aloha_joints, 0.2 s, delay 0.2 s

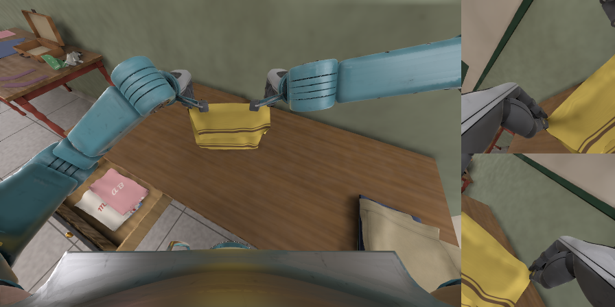R joints 113 36 -109 125 39 -78 99, 519 -116 1111, 34 0 -94, 94 0 34, 0, tips 14 41 124, 22 49 125, 5 42 123. L joints 60 28 -49 126 16 -102 57, 516 121 1110, 34 0 -94, -94 0 -34, 0, tips 16 -37 124, 21 -48 125, 5 -44 122. Torso joints 354. Base. Head 0 55. Camera 125 0 1399, 57 0 -82, 0 -100 0
[1.040, 0.488, -0.858, 2.192, 0.280, -1.777, 0.986, 0.00, 0.016, -0.037, 0.124, 0.021, -0.048, 0.125, 0.005, -0.044, 0.122, 1.973, 0.635, -1.896, 2.175, 0.679, -1.364, 1.735, 0.00, 0.014, 0.041, 0.124, 0.022, 0.049, 0.125, 0.005, 0.042, 0.123, 0.354, 0.000, 0.000, 0.000, -0.001, 0.960]

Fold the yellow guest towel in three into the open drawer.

[1.040, 0.489, -0.857, 2.193, 0.280, -1.778, 0.986, 0.00, 0.021, -0.073, 0.105, 0.017, -0.022, 0.110, 0.005, -0.037, 0.118, 1.973, 0.635, -1.896, 2.176, 0.678, -1.365, 1.736, 0.00, 0.020, 0.076, 0.104, 0.018, 0.025, 0.112, 0.005, 0.036, 0.118, 0.354, 0.000, 0.000, 0.000, -0.001, 0.959]
